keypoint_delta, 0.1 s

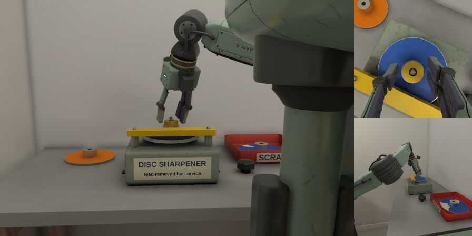R -16 142 838, -20 91 37, 88 0 47, 52. Camera 304, 0 18 98, 100 0 0

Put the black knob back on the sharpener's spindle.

R501490498
